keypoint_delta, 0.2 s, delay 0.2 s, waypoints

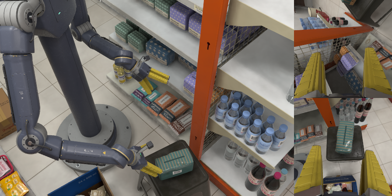R -46 1345 651, 57 77 29, 35 10 -93, 110. L -6 1261 1016, 72 64 -26, -63 77 13, 110. Camera 1509, -5 80 60, 100 6 0

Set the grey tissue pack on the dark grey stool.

R497493498499499505504500497 L500500500497504500503497499
